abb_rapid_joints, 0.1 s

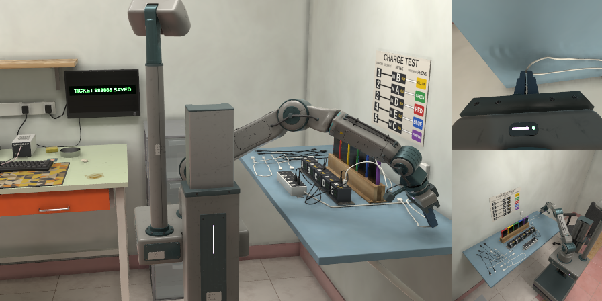R joints 120 53 -12 61 36 49 128, -311 -646 41, 3 -47 -88, 100 -4 5, 3. Torso joints 410. Base. Camera -1713 262 670, 95 -19 -25, -20 -98 0
MoveAbsJ [119.5,52.7,-11.5,61.2,36.0,48.9,128.4], vmax, fine, tool0;
g_MoveTo 3.3;
Set_torso [410.2];
Set_base [0.0,0.0,0.0];

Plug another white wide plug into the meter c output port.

MoveAbsJ [122.6,49.2,-12.7,68.7,35.0,47.5,122.6], vmax, fine, tool0;
g_MoveTo 5.8;
Set_base [-1.3,0.0,-1.0];
